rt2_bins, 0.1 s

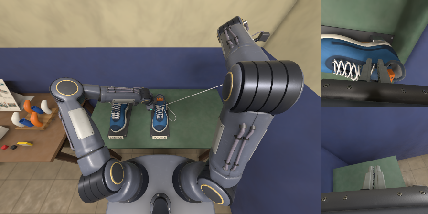R 479 -395 476, -9 -64 -77, -99 14 0, 3. L 527 54 162, 39 -17 -91, 92 15 37, 13. Base. Head 0 54. Camera 47 0 802, 59 0 -81, 0 -100 0

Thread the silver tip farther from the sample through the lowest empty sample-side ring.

0 128 128 128 128 128 128 255 128 128 127 128 128 128 255 128 128 128 128 128
